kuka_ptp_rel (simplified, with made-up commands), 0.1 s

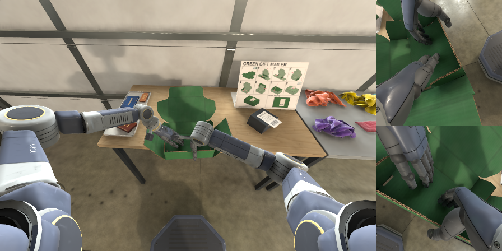R joints 24 52 -83 95 32 -89 63, 450 -31 807, -25 0 -97, 97 2 -25, 68, tips 15 5 125, 21 88 125, 4 89 125, -12 92 122, -28 93 108. L joints 34 86 -114 77 110 -52 -43, 489 132 801, -11 26 -96, -20 94 27, 29, tips 56 -104 75, 27 -143 97, 2 -153 102, -17 -145 97, -41 -124 83. Torso joints 544. Base. Head 0 49. Camera 108 0 1402, 66 0 -75, 0 -100 0

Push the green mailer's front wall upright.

R: PTP_REL {A1 -0.02, A2 0.01, A3 0.01, A4 -0.05, A5 0.01, A6 0.03, A7 -0.02}
R: GRIP(70.6)
R: SET_thumb({thumb_x -0.5, thumb_y -1.0, thumb_z 0.3})
R: SET_index({index_x 0.1, index_y 2.0, index_z 0.0})
L: GRIP(14.3)
L: SET_middle({middle_x 1.7, middle_y -0.6, middle_z -0.3})
